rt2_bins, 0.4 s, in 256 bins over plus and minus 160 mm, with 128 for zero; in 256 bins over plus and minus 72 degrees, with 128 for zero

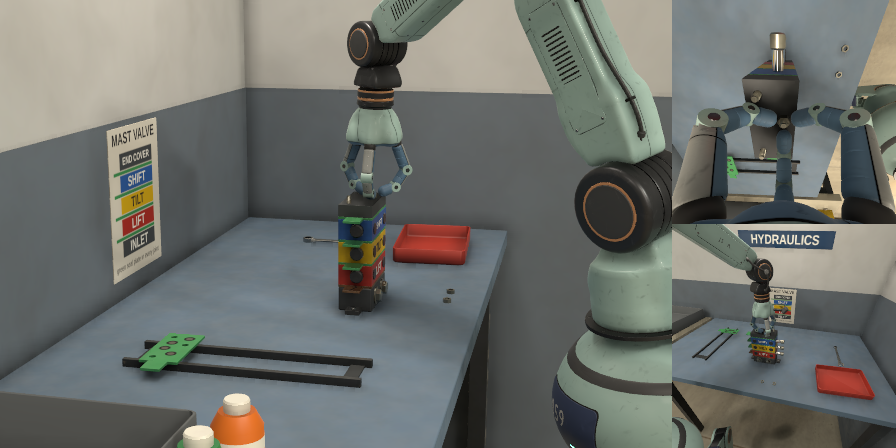R 232 -396 180, 1 -4 -100, -61 79 -4, 19, tips 0 -18 133, 15 9 133, -15 9 133. Base. Camera 583 1232 505, -17 -96 -22, -98 17 0

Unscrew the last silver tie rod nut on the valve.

0 128 128 128 128 128 128 240 128 133 128 124 125 128 132 126 128 128 128 128
